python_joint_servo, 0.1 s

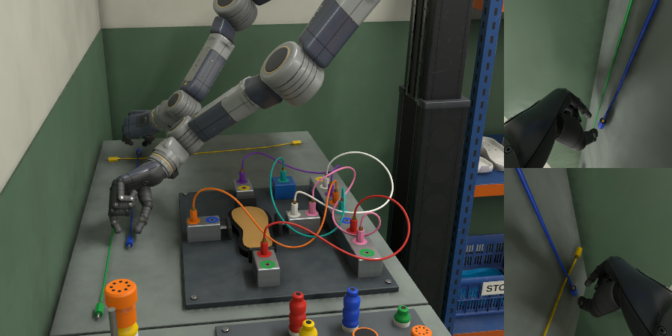R joints 8 55 -123 35 16 -63 74, 607 -263 36, 7 -74 -67, 100 0 10, 11, tips 15 28 125, 15 65 125, 7 44 74, -10 40 66, -21 39 59. L joints 7 43 -85 33 -17 -64 62, 607 239 36, 8 74 -66, -99 0 -11, 11, tips 15 -28 124, 16 -66 126, 6 -43 74, -10 -40 66, -22 -39 60. Torso joints 760. Base. Camera 505 1318 593, -13 -92 -38, -99 14 0
right.servo_j([0.134, 0.953, -2.151, 0.618, 0.273, -1.103, 1.297])
right.gripper.move(0.011)
right.move_thumb(0.015, 0.028, 0.125)
right.move_index(0.015, 0.065, 0.125)
right.move_middle(0.007, 0.044, 0.074)
right.move_ring(-0.010, 0.040, 0.066)
right.move_little(-0.021, 0.039, 0.059)
left.servo_j([0.116, 0.748, -1.481, 0.575, -0.294, -1.124, 1.080])
left.gripper.move(0.011)
left.move_thumb(0.015, -0.028, 0.124)
left.move_index(0.016, -0.066, 0.126)
left.move_middle(0.006, -0.043, 0.074)
left.move_ring(-0.010, -0.040, 0.066)
left.move_little(-0.022, -0.039, 0.060)
torso.move(0.760)
base.move(0.000, 0.000, 0.000)

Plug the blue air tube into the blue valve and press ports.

right.gripper.move(0.012)
right.move_index(0.015, 0.066, 0.126)
left.servo_j([0.117, 0.748, -1.481, 0.576, -0.294, -1.124, 1.080])
left.move_index(0.015, -0.065, 0.126)
left.move_ring(-0.010, -0.041, 0.065)
left.move_little(-0.021, -0.040, 0.059)
